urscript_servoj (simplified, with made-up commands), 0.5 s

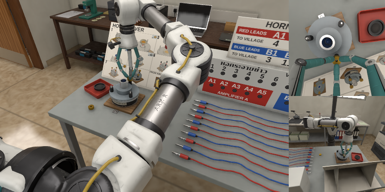R joints 124 20 -92 65 -76 100 -164, 680 -32 931, 0 0 -100, 86 51 0, 13, tips 0 -13 200, 11 6 200, -11 6 199. Torso joints 153. Base. Camera 0 -333 1385, 75 25 -61, 32 -95 0
servoj([2.1705, 0.3524, -1.6143, 1.1392, -1.3325, 1.7511, -2.8708])
rq_move(236)
set_thumb([0.000, -0.013, 0.200])
set_index([0.011, 0.006, 0.200])
set_middle([-0.011, 0.006, 0.199])
set_torso([0.153])
set_base([0.000, 0.000, 0.0000])

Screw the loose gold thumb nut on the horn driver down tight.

servoj([2.2013, 0.3511, -1.6848, 1.1426, -1.2811, 1.7117, -1.8805])
set_index([0.012, 0.006, 0.200])
set_middle([-0.011, 0.006, 0.200])
set_base([0.000, 0.000, 0.0001])
